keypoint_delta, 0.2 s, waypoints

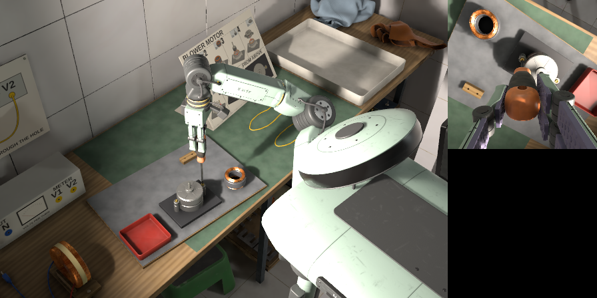R -68 1038 1099, -1 100 0, -31 0 -95, 31. Base. Camera 2148, 0 70 72, 100 0 0

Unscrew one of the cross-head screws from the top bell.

R501499500515500480485500520
